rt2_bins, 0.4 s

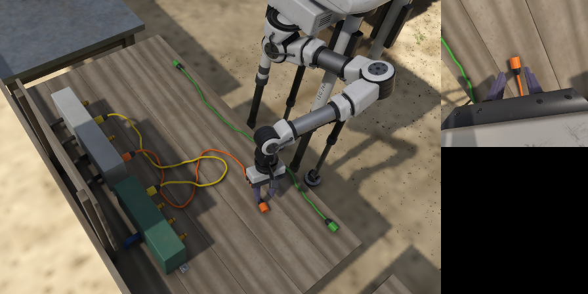R 568 339 63, 7 25 -97, 97 -24 1, 40. Base. Camera 1081 673 1133, -39 -43 -82, -79 60 6

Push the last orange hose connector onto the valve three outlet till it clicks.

0 131 133 114 126 129 125 162 128 128 128
